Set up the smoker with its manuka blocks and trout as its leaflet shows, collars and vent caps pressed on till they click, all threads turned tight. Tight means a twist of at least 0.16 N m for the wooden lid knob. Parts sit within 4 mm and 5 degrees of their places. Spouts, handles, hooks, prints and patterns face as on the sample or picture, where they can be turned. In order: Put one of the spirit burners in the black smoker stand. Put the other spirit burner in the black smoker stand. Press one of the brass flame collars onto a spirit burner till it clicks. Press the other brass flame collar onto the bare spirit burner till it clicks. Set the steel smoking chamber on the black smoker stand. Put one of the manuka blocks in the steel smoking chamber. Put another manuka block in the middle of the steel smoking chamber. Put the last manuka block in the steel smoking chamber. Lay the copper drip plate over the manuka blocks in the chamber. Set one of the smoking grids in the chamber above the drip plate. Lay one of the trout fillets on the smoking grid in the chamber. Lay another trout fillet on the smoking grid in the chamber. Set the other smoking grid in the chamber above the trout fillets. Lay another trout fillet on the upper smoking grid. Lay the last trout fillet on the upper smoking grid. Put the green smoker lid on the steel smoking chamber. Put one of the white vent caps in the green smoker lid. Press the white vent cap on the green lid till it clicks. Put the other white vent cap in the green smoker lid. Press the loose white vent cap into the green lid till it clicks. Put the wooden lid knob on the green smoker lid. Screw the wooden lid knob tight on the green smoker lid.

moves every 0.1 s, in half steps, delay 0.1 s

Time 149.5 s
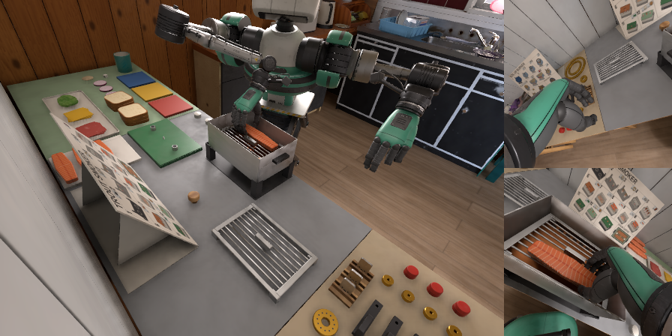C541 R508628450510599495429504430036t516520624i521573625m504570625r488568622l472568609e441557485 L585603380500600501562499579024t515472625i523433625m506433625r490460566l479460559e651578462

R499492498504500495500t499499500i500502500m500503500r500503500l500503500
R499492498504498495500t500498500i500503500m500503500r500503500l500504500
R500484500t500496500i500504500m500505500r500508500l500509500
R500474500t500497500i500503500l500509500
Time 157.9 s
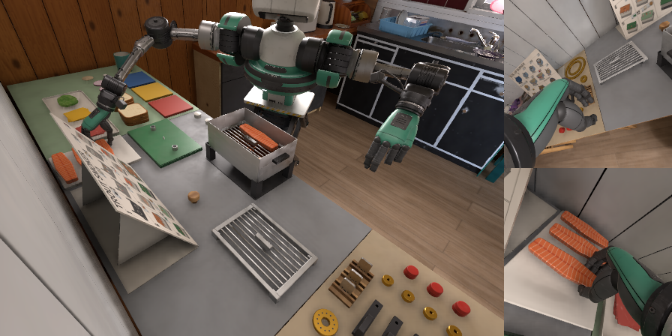C541 R373654449504600496423500436034t516523624i521573625m504571625r487568622l472570609e412580545 L585603380500600501562499579024t515472625i523433625m506433625r490460566l479460559e651578462

hold
hold
R501474502
R501446502
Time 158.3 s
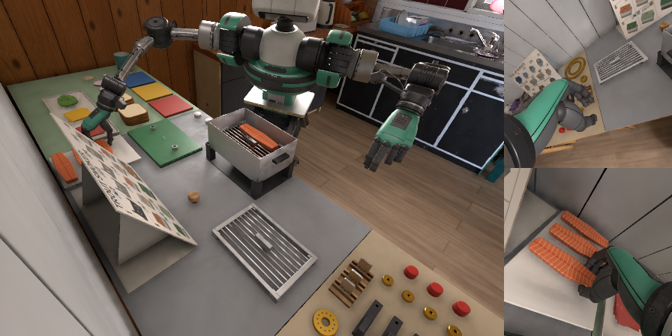C541 R373653449504600496423501436034t516523624i521573625m504570625r487568622l472570609e412580546 L585603380500600501562499579024t515472625i523433625m506433625r490460566l479460559e651578462

R500414500
R502396499500498500500
R514388497500490500500
R531394494500480500500
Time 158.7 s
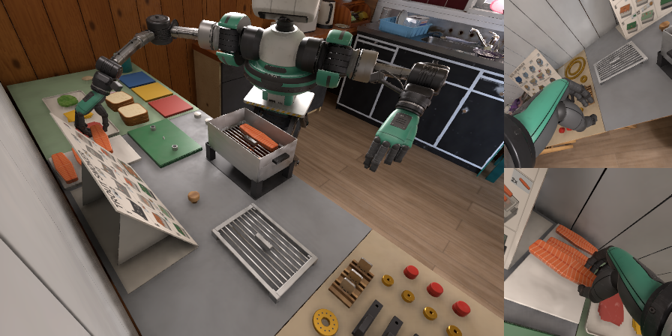C541 R374633449504600496425500434034t516523624i521573625m504570625r487568622l472570609e412578550 L585603380500600501562499579024t515472625i523433625m506433625r490460566l479460559e651578462

R556414489501462497500
R581436484501444497500
R597458481501434497500
R605472479501428497500t499515497r500496499e498490497
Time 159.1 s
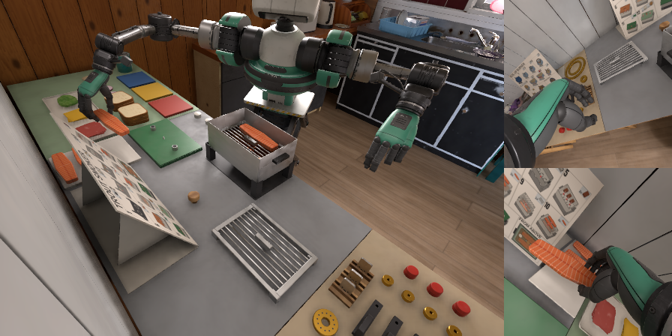C541 R389619446505600499453501412034t516523624i521573625m504570625r487568622l472570609e413576552 L585603380500600501562499579024t515472625i523433625m506433625r490460566l479460559e651578462

R610480479501426497500e498488488
R610480479501426497500e495488480
R610484479502426496500e494488466
R609480477501426495500e496484456
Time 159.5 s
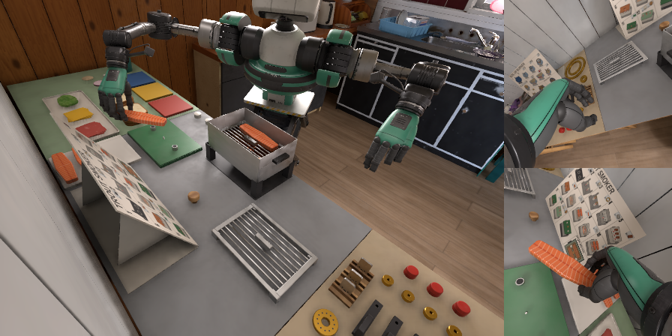C541 R412614442506600503504503400034t515522624i521572625m504570625r487567621l472570609e412574548 L585603380500600501562499579024t515472625i523433625m506433625r490460566l479460559e651578462

R609480477501426495500e498482448
R610480479500426496500e500482440
R613482479501426497500
R610480479502426496500
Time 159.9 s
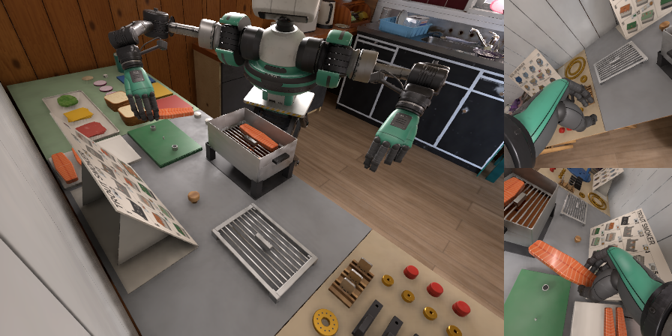C541 R438610437504600507560503420034t515522624i521572625m504570625r487567621l472570609e412570536 L585603380500600501562499579024t515472625i523433625m506433625r490460566l479460559e651578462

R609482477502428496500
R609480477502428496500e521484407
R610480479501428497500e529482402
R611478480501426497500e539482399
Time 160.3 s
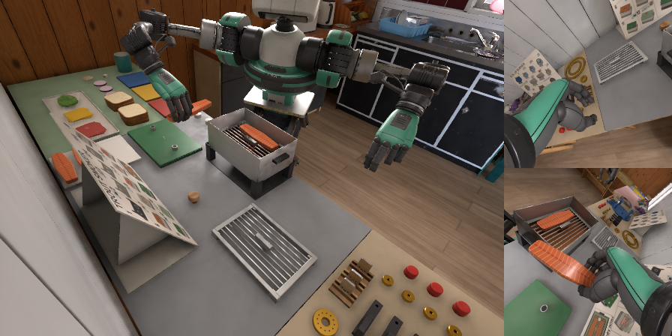C541 R458606433502600510590503456034t515522624i521572625m504570625r487567621l472570609e416567516 L585603380500600501562499579024t515472625i523433625m506433625r490460566l479460559e651578462

R611480480502428496500e549492396
R608480480502428496500e561492393
R608480480501428497500e574488395
R610480479501428497500e587492399
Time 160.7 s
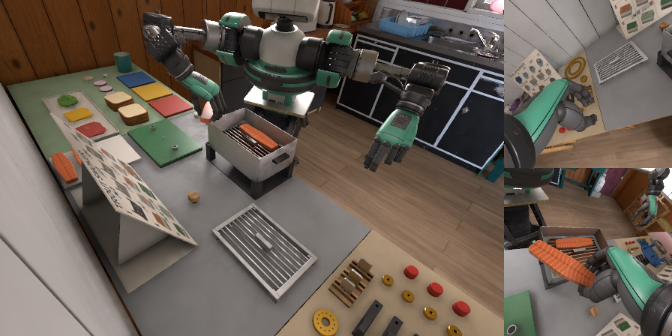C541 R484602428497599510599501514034t515522624i521572625m504570625r487567621l472570609e429565495 L585603380500600501562499579024t515472625i523433625m506433625r490460566l479460559e651578462

R611482480502428499500e603494402
R609486481502428499500e617496407
R600512482502432499500e617510423
R588542484501442497500e606522439
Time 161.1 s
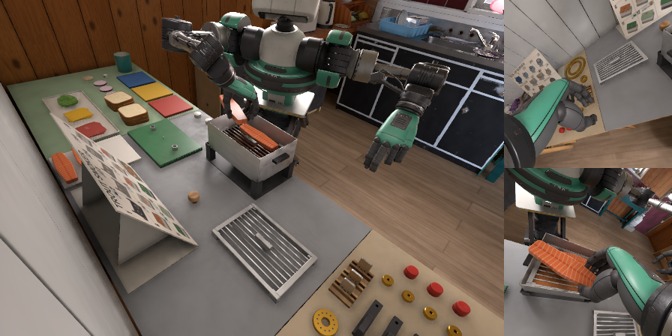C541 R503601424494599510583500556034t515522624i521572625m504570625r487567621l472570609e452565476 L585603380500600501562499579024t515472625i523433625m506433625r490460566l479460559e651578462

R559576489500462500500e569534463
R528592496500482500500e528536484
R505584501
R498560501
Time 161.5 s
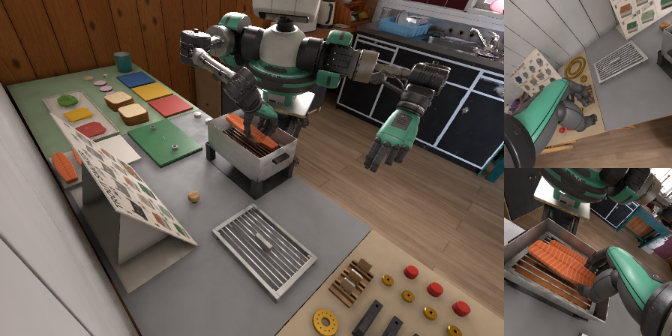C541 R511618423493599509571499570034t515522624i521572625m504570625r487567621l472570609e461572471 L585603380500600501562499579024t515472625i523433625m506433625r490460566l479460559e651578462

R498532501
hold
hold
hold
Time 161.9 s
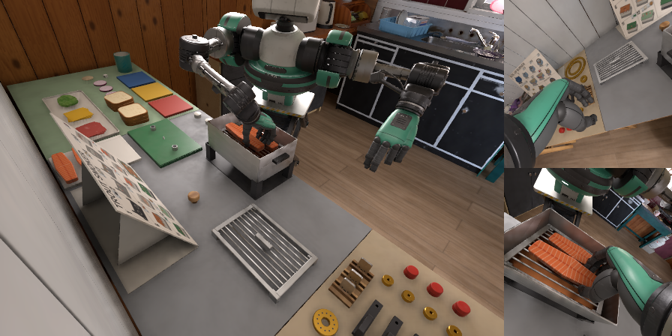C541 R511622423493599509571499570034t515522624i521572625m504570625r487567621l472570609e460574471 L585603380500600501562499579024t515472625i523433625m506433625r490460566l479460559e651578462

hold
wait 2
R496502493498500501500t499516496i499491498m500498500r501497499
R493506488
R495510491
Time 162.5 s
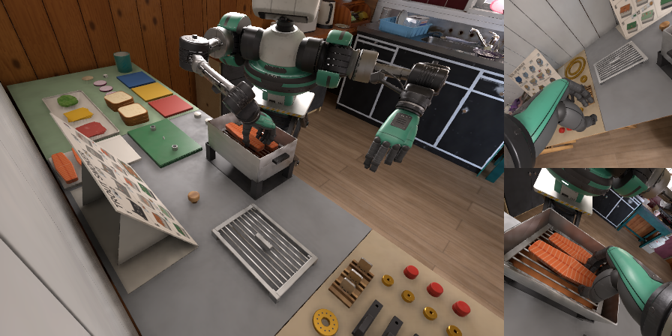C541 R510622422493599508572500570034t515522624i521572625m504570625r487567621l472570609e461574470 L585603380500600501562499579024t515472625i523433625m506433625r490460566l479460559e651578462

R498510497
R500514500
R501516502
R501520502
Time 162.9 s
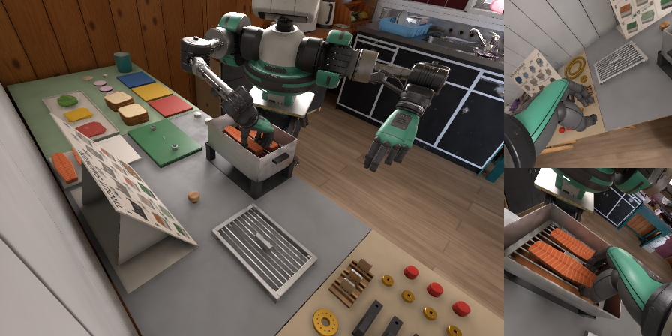C541 R510625421493599508571500570034t515522624i520572625m504571625r488567621l472570609e461576470 L585603380500600501562499579024t515472625i523433625m506433625r490460566l479460559e651578462

R500520500
R500514500
hold
hold
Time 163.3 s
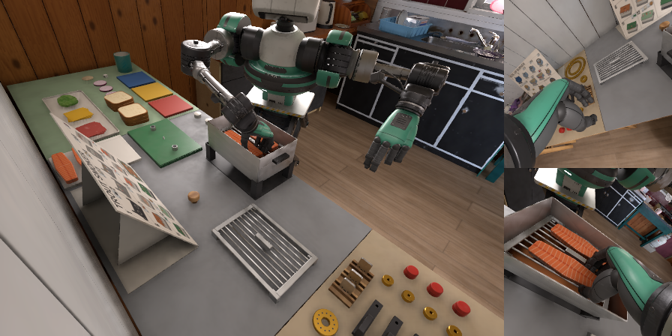C541 R510629421493599508571500570034t515522624i520572625m504570625r488567621l472570609e461578470 L585603380500600501562499579024t515472625i523433625m506433625r490460566l479460559e651578462

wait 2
R500498500499500503500t500508499i500495499m500499500r500499500
R500494500496500505500t500499500i500499500m500499500r500499500
R501494502494500506500i500501500m500501500r500501500l500501500
R501492502496500505500t500499500i500502500m500502500r500502500l500502500
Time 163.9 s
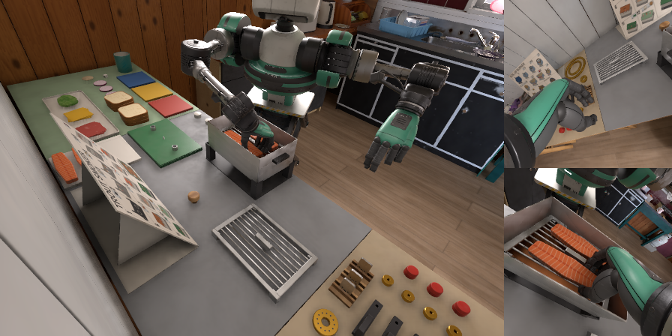C541 R510628421490599505571503570037t515520624i521573625m504571625r488568622l472570609e460576470 L585603380500600501562499579024t515472625i523433625m506433625r490460566l479460559e651578462

R501494502496500505500t500499500i500503500m500503500r500503500l500503500
R501492502496500505500t500498500i500503500m500503500r500503500l500504500
R501484502t500497500i500503500m500503500r500503500l500504500
R500472500i500501500m500503500r500506500l500506500e501480502
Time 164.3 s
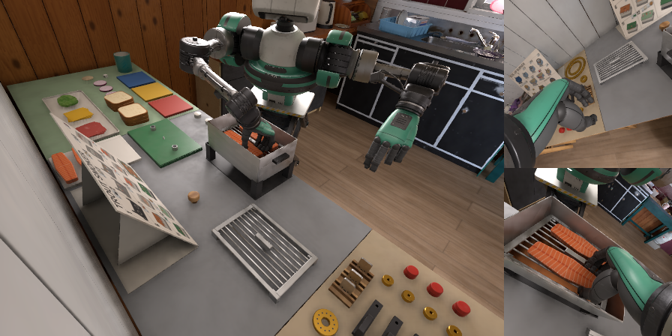C541 R510627421487599503571507570042t515518624i521576625m504574625r488571622l472573609e460575471 L585603380500600501562499579024t515472625i523433625m506433625r490460566l479460559e651578462

R500462500r500506500l500506500
R500458500m500502500
R501462502
R500470500
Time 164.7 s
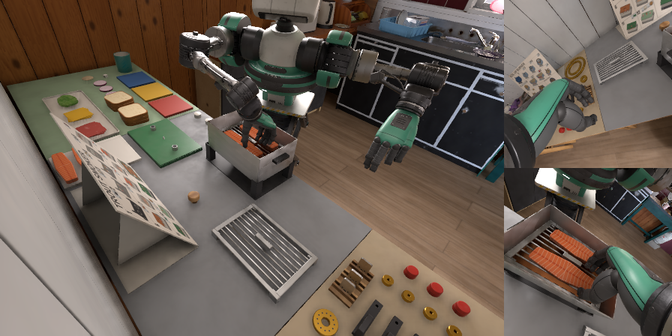C541 R510619421487599503571507570045t515517624i521577625m504577625r487577622l472580610e461571471 L585603380500600501562499579024t515472625i523433625m506433625r490460566l479460559e651578462

R500482500i500501500
hold
hold
hold
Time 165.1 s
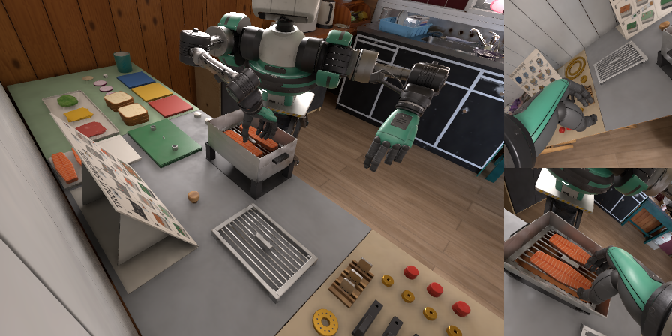C541 R510616421487599503571507570046t515516624i521578625m504577625r487578622l472580610e461570471 L585603380500600501562499579024t515472625i523433625m506433625r490460566l479460559e651578462

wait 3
R488484507500508500500 L479512491500502500500t500502500i500498500m500498500
R473470513497518499500 L457526481
R443472526496540500500e411478546 L433542472500504500500
R418484538496558500500e381482573 L417550467499506498500
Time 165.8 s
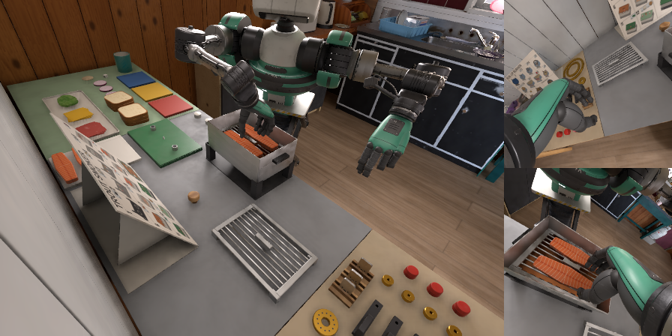C541 R502611425487599503584509554046t515516624i521578625m504577625r487578622l472580610e451567475 L576609375500600501564499577028t515474625i523431625m506432625r490460566l479460559e648576456

R403490549496568498500e372486594 L408556465499506498500
R402490550496570498500 L407556463498506501500
R404490550495572499500 L409556462498506501500
R408490548496570500500 L412556463498506501500
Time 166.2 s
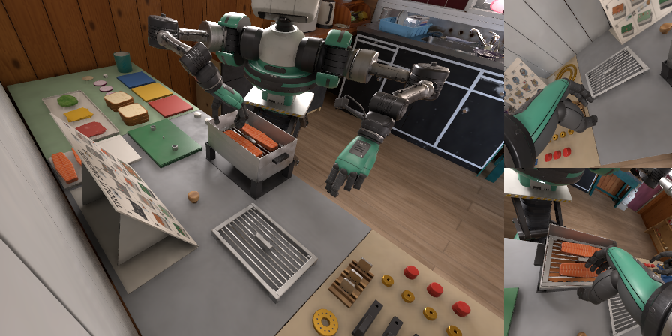C541 R485610434491599505599509512046t515516624i521578625m504577625r487578622l472580610e426566497 L559620369501600501567499574028t515474625i523431625m506432625r490460566l479460559e637574443

R405490548497570499500e430500628 L412556463498506501500
R405490548496570498500e447502629 L411556461498506501500
R405490548495570499500e458510628 L411558461497506499500
R405490548496570500500e471516627 L411556461497506499500
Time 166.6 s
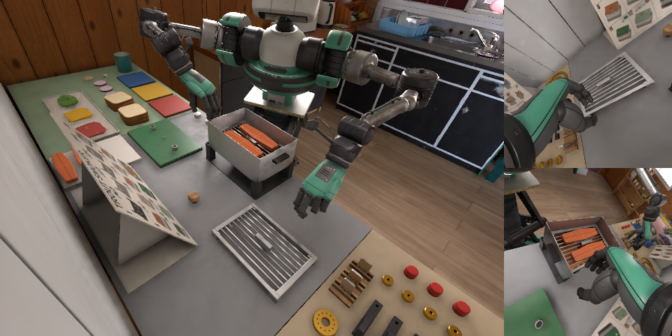C541 R465608443494600505592507462046t515516624i521578625m504577625r487578622l472580610e414567524 L540631361501600501570499571028t515474625i523431625m506431625r490460566l479460559e622576432

R403490549496570500500 L411556461498506501500
R405490548496570500500 L414554462498506501500
R405490548496570500500 L429544469498504501500
R405490548497570499500 L450530478
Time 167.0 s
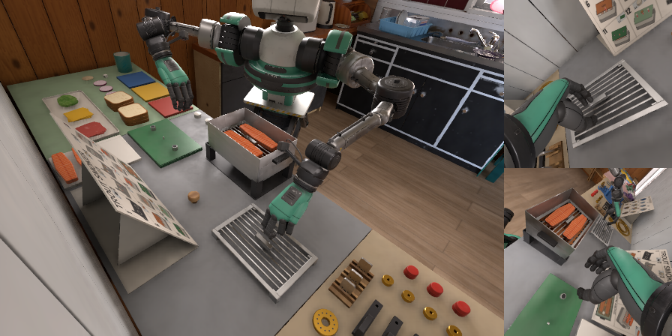C541 R445606453497600504561505421046t515516624i521578625m504577625r487578622l472580610e413573549 L522643353501600501573499568028t515474625i523431625m506431625r490460566l479460559e603581425

R407488547496570500500 L475514489498502501500e469504495
R408488548496568500500
R408490548496568500500 L502498499
R413492545497566499500
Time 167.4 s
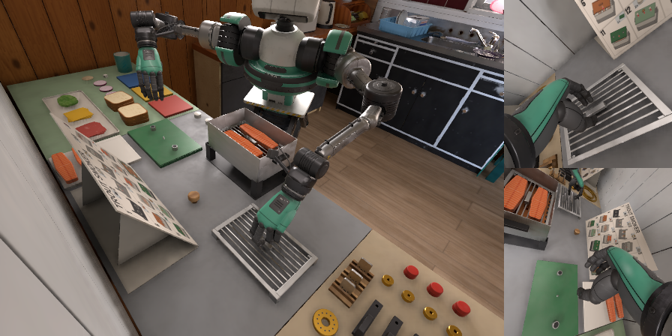C541 R425604463500600501516501401046t515516624i521578625m504577625r487578622l472580610e417580567 L519644352501600501574499568028t515474625i523431625m506431625r490460566l479460559e599582424

R428492535498554501500
R449494524498538501500
R475498512500520500500
R493498504501506502500
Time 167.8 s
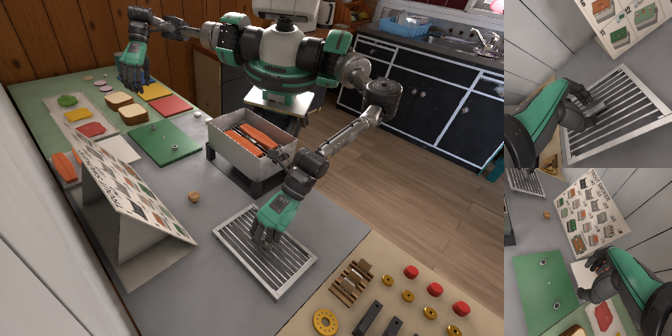C541 R414603469501600499486499401046t515516624i521578625m504577625r487578622l472580610e420582573 L519645352501600500574499568028t515474625i523431625m506431625r490460566l479460559e599582424

hold
hold
R500500500
hold
hold
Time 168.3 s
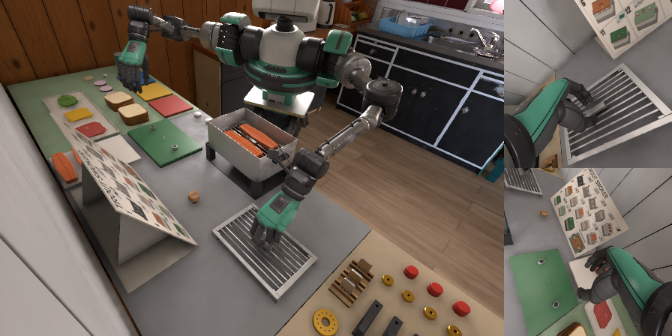C541 R414603469500600500486500401046t515516624i521578625m504577625r487578622l472580610e420582573 L519645352500600500574499568028t515474625i523431625m506431625r490460566l479460559e599582424

hold
L498506497
L497512495498500501500
L496518498
L500518500
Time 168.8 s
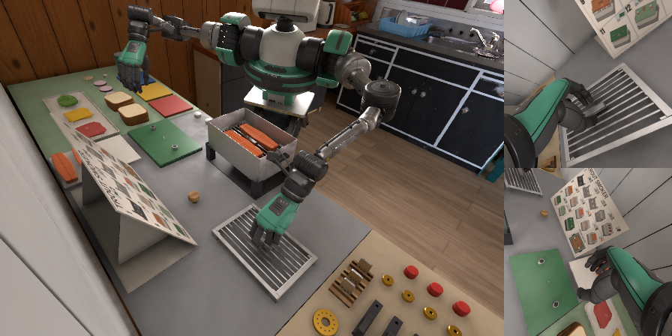C541 R414603469500600500486500401046t515516624i521578625m504577625r487578622l472580610e420582573 L519647351500600500574500568028t515474625i523431625m506431625r490460566l479460559e598583424

L501522502
L502522499
L500514500
L500504500
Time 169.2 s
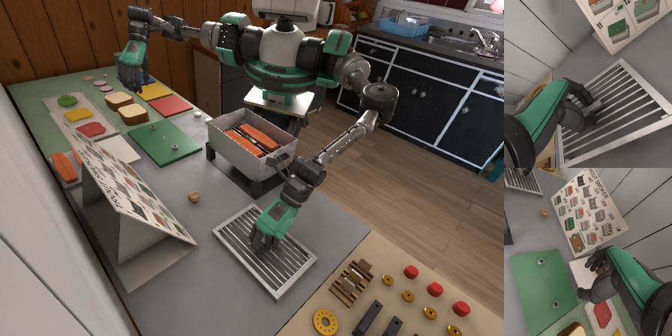C541 R414603469499600500486500401046t515516624i521578625m504577625r487578622l472580610e420582573 L519651351500600500574500568028t515474625i523431625m506431625r490460566l479460559e598585424

hold
hold
Lt500493500i500505500m500505500
hold
Li500505500m500505500
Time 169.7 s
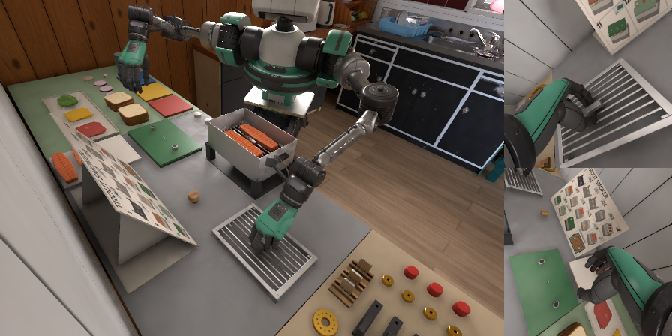C541 R414603469500600500486500401046t515516624i521578625m504577625r487578622l472580610e420582573 L519651351500600500574500568020t515470625i523435626m506435625r490460566l479460559e598585424

Lt500494500i500505500m500505500
Lt500495500i500501500m500505500
Lt500494500m500505500
Lt500499499m500505499
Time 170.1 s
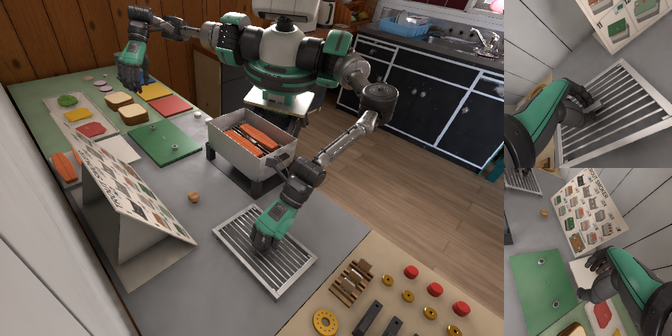C541 R414603469500600500486500401046t515516624i521578625m504577625r487578622l472580610e420582573 L519651351500600500574500568012t515465625i523437626m506440626r490460566l479460559e598585424

Lt500495498i500504499m500502499
Lt501491497i500506499m500504498r500500498l500500499
Lt501490497m500503498r500500497l500500497
L500486500
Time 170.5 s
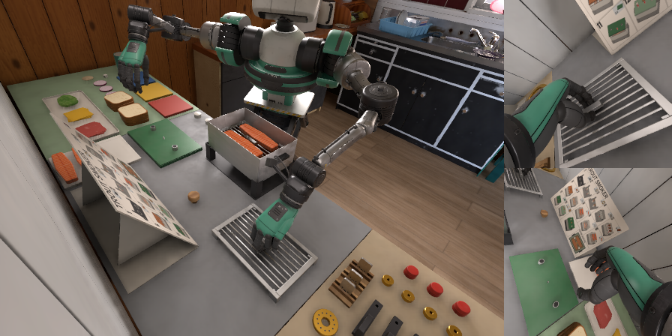C541 R414603469500600500486500401046t515516624i521578625m504577625r487578622l472580610e420582573 L519651351500600500574500568009t515464624i524440625m506440626r490460564l479460557e598585424

L500462500t501492498r500500497l500500498
L499430498i499503499m499505498l500500498
L498402501t501491497i499505498r500499498l500499498e510456501
Re499508498 L499386503t501489496m500506497r500499498l500499498e507452500
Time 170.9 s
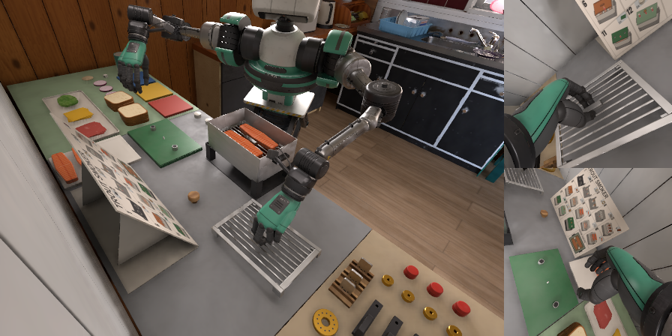C541 R414603469500600500486500401046t515516624i521578625m504577625r487578622l472580610e420582573 L519636351500600499574500568008t515463624i524440625m506441625r490459561l478460555e599580424

L499382503e504452502
L496390514t501487496i499506498m500507497r500499497l500499498e507456505
L494396533e517452509
L492418562t501486495i499507498r500499497l500499498
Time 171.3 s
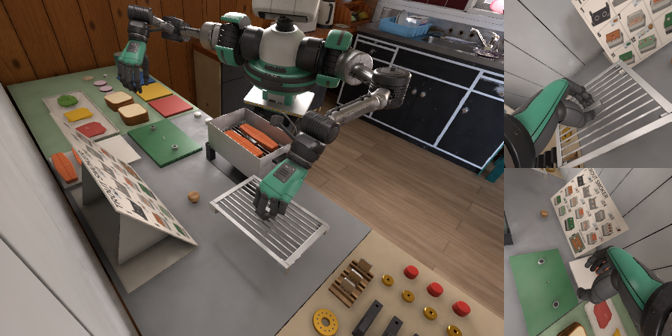C541 R414603469500600500486500401046t515516624i521578625m504577625r487578622l472580610e419583572 L518616355500600499574500568008t515463624i524440625m507441625r490458558l478459553e602570425

L488442588
L487468602
L484482608r499499499
L483488611e533484513
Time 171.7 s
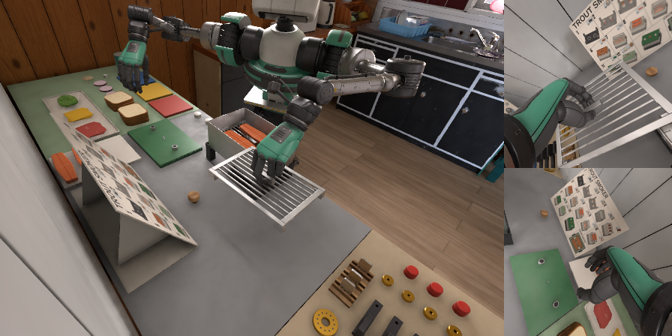C541 R414603469500600500486500401046t515516624i521578625m504577625r487578622l472580610e419583572 L516608374500600499574501568007t515463624i524440625m507441625r490458557l478458551e611565428

L484490613503502501500e524482514
L486488612e519482512
L483488611
L483490611
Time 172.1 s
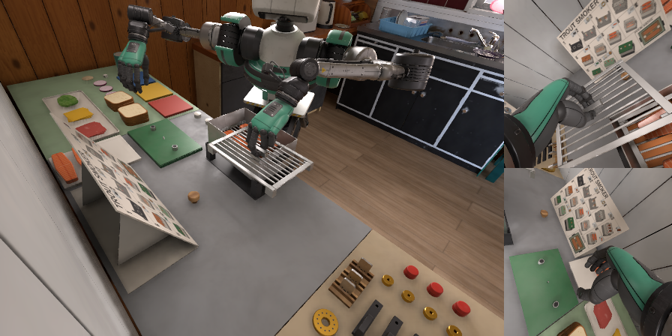C541 R414603469500600500486500401046t515516624i521578625m504577625r487578622l472580610e419583572 L513606398500600499574501567007t515463624i524440625m507441625r490457556l478458551e615562431

L483490611
L483488611e493476504
L485488610
L488498592
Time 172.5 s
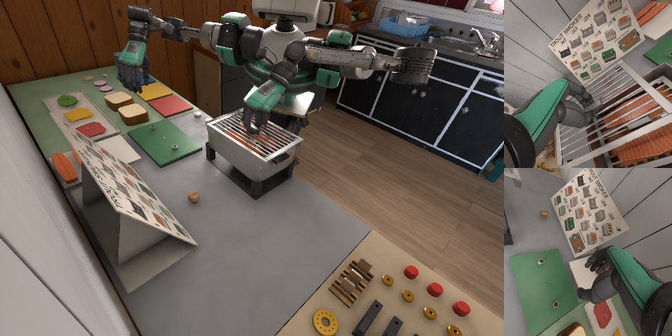C541 R414603469500600500486500401046t515516624i521578625m504577625r487578622l472580610e419583572 L509604421500600499574501567007t515463624i524440625m507441625r490457556l478458551e614558432

L491516561
L495522528
L498512508
hold
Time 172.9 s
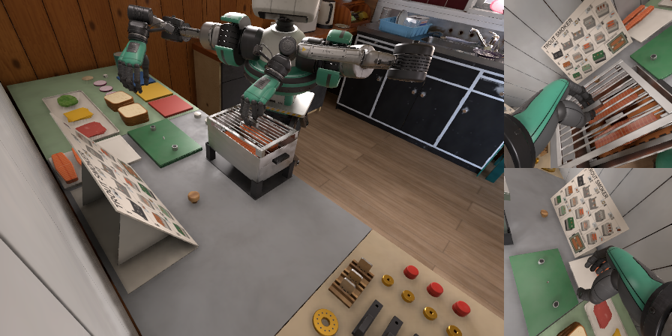C541 R414603469500600500486500401046t515516624i521578625m504577625r487578622l472580610e419583572 L508607429500600500574500567007t515463624i524440625m507441625r490457556l478458551e612557431

hold
hold
Lt500487496i499508497l500500499
hold
hold
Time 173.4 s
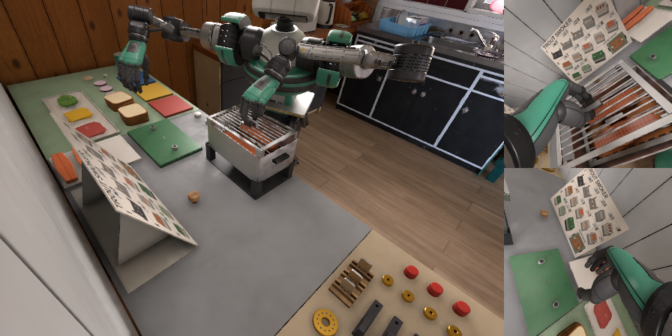C541 R414603469500600500486500401046t515516624i521578625m504577625r487578622l472580610e419583572 L508607429500600500574500567007t515463624i524441625m507441625r490457556l478458551e612557431

L504502516501504502500
L507504533502506503500
L508504534502504503500
L505504525502504503500
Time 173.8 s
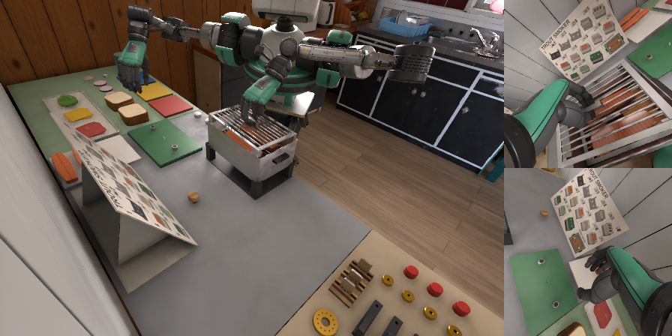C541 R414603469500600500486500401046t515516624i521578625m504577625r487578622l472580610e419583572 L509607433498600501576501565007t514463625i524441625m507441625r490457556l478458551e614558432

L503504514
L501506506
L500510500
L500516500t502486495i498506498e498496501
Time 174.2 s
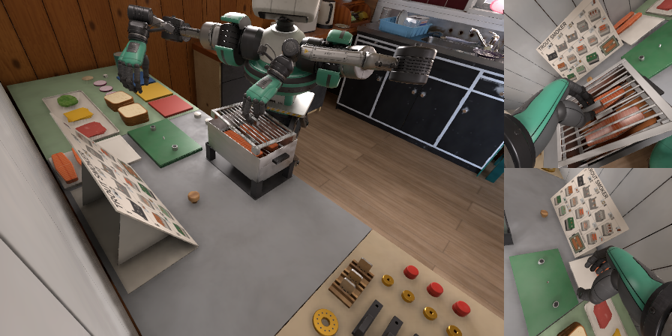C541 R414603469500600500486500401046t515516624i521578625m504577625r487578622l472580610e419583572 L509609436497600502577501564007t514463625i524441625m507441625r490457556l478458551e614559431

L500520500e497502499
L500522500e496506498
L503524501
hold
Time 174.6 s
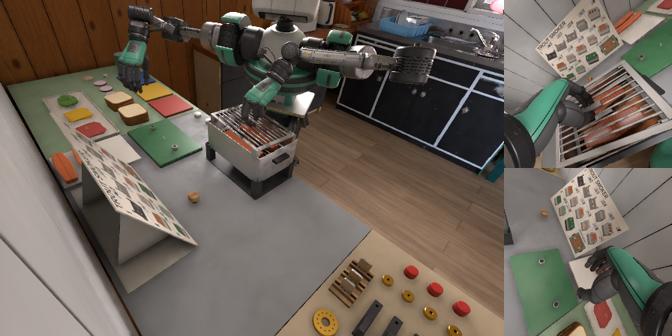C541 R414603470499600500486499401046t515516624i521578625m504577625r487578622l472580610e419583572 L509610436497600501577502564007t514463624i523441625m507440625r490457556l478458551e614559432

hold
hold
hold
L502508499
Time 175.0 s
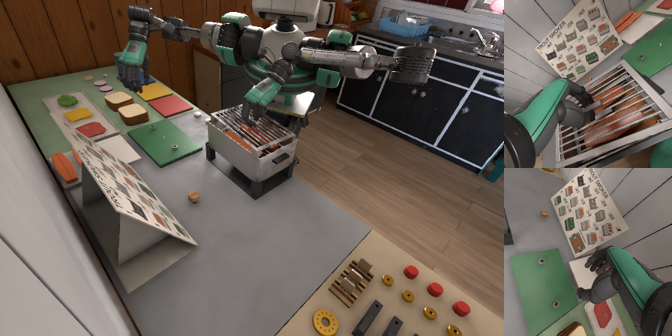C541 R414603469499600500486500401046t515516624i521578625m504577625r487578622l472580610e419583572 L509611436497600502577502564007t514462624i523440625m507440625r490457556l478458551e614559432

L502494499
L500478500
L500468500t502485495i499506498
L501474502
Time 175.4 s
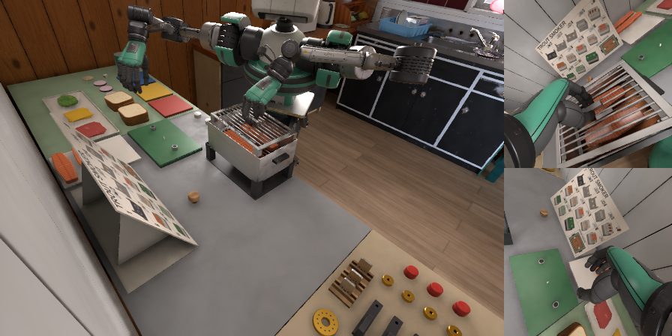C541 R413603469500600500486500401046t515516624i521578625m504577625r487578622l472580610e419583572 L509607435497600502577501564007t515463624i523441625m507440625r490457556l478458551e614558432

hold
hold
hold
hold
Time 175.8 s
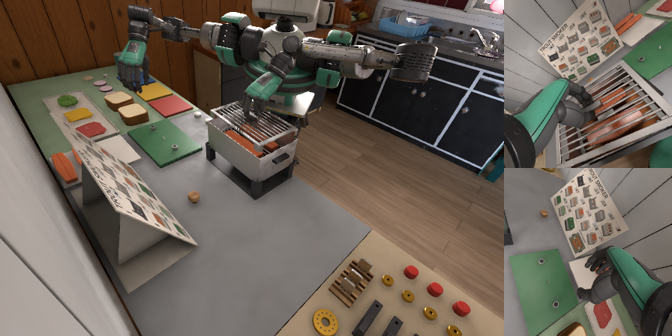C541 R414603469500600500486500401046t515516624i521578625m504577625r487578622l472580610e419583572 L510606436497600502577501564007t515463624i523440625m507440625r490457556l478458551e615558432

hold
hold
L500506500500496500500
L501516497499494503500
L501522497
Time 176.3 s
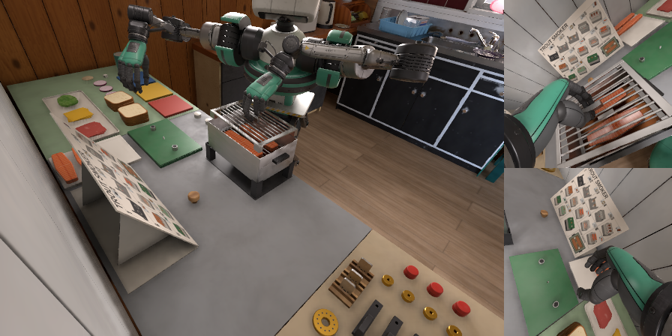C541 R414603469500600500486500401046t515516624i521578625m504577625r487578622l472580610e419583572 L509607436497600502576501565007t515463624i523440625m507440625r490457556l478458551e614558432

L500524500
L501526502500498500500
L501526502
L500516500
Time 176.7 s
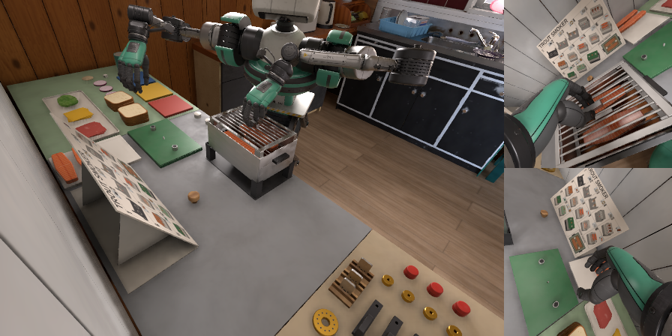C541 R414603469500600500486500401046t515516624i521578625m504577625r487578622l472580610e419583572 L510613435496600501574502567007t515463624i523440625m507440625r490457556l478458551e614560431

hold
hold
hold
hold
L502484499e500490504
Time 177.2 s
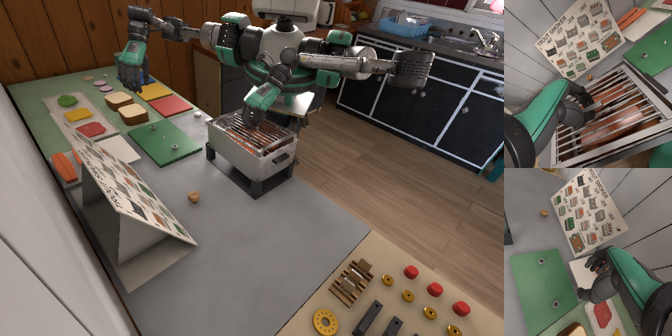C541 R414603469500600500486500401046t515516624i521578625m504577625r487578622l472580610e419583572 L509614435496600501575502567007t515463624i523440625m507440625r490457556l478458551e614561431

L502468499e502480508
L500462500
L501464502t500485494
L501478502
